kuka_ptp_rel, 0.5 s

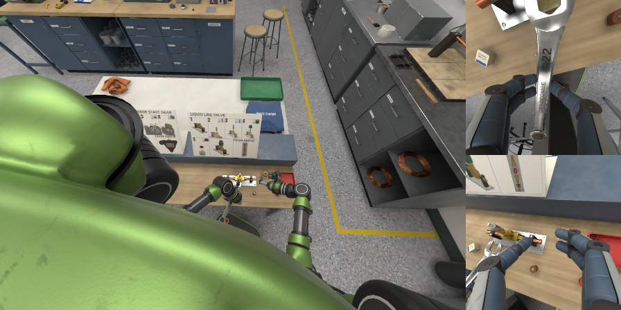R joints -9 -9 88 64 -83 30, 439 2 949, 45 55 -70, 68 -72 -13, 37, tips 0 -28 145, 12 26 146, -12 27 146. L joints -18 -29 104 35 -67 99, 241 122 874, -2 10 -99, 6 -99 -10, 17, tips 0 17 145, 12 -17 146, -12 -16 146. Torso joints 832. Base. Head 29 63. Camera 87 31 1818, 40 22 -89, 48 -88 0

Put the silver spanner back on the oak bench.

R: PTP_REL {A1 8.00, A2 4.62, A3 -7.76, A4 -2.89, A5 -12.30, A6 -20.33}
R: GRIP(37.5)
L: PTP_REL {A1 -3.52, A2 2.32, A3 -1.37, A4 -2.99, A5 5.68, A6 11.93}
L: GRIP(1.8)
